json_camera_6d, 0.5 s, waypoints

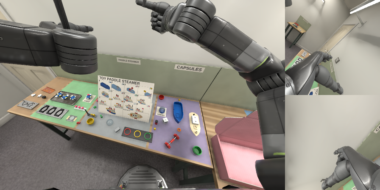R 19 -323 363, -81 -52 28, 49 -34 80, 72, tips 15 -12 123, 15 105 124, 6 44 74, -10 40 66, -21 39 60. L -239 -226 326, -4 -65 76, 100 2 7, 96, tips 15 12 123, 21 -106 124, 4 -106 125, -13 -107 122, -28 -104 102. Base. Head -1 46. Camera 677, 0 -69 -72
{"right": {"position": [0.019, -0.323, 0.363], "rotation": [0.317, -0.785, -0.533, 0.493, -0.344, 0.799], "gripper": 0.072, "thumb": [0.015, -0.012, 0.123], "index": [0.015, 0.105, 0.124], "middle": [0.006, 0.044, 0.074], "ring": [-0.010, 0.040, 0.066], "little": [-0.021, 0.039, 0.060]}, "left": {"position": [-0.239, -0.226, 0.326], "rotation": [0.059, -0.757, -0.650, 0.998, 0.021, 0.066], "gripper": 0.096, "thumb": [0.015, 0.012, 0.123], "index": [0.021, -0.106, 0.124], "middle": [0.004, -0.106, 0.125], "ring": [-0.013, -0.107, 0.122], "little": [-0.028, -0.104, 0.102]}, "base": [0.000, 0.000, 0.000], "head": [-0.011, 0.801]}

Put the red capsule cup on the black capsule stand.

{"right": {"position": [-0.057, -0.277, 0.362], "rotation": [0.557, -0.747, 0.363, -0.340, 0.194, 0.920], "gripper": 0.072, "thumb": [0.015, -0.012, 0.123], "index": [0.015, 0.106, 0.124], "middle": [0.006, 0.044, 0.074], "ring": [-0.010, 0.040, 0.066], "little": [-0.021, 0.039, 0.060]}, "left": {"position": [-0.239, -0.226, 0.326], "rotation": [0.060, -0.758, -0.650, 0.998, 0.022, 0.066], "gripper": 0.096, "thumb": [0.015, 0.012, 0.123], "index": [0.021, -0.106, 0.124], "middle": [0.004, -0.106, 0.125], "ring": [-0.013, -0.107, 0.122], "little": [-0.028, -0.104, 0.102]}, "base": [0.000, 0.000, 0.000], "head": [-0.011, 0.801]}
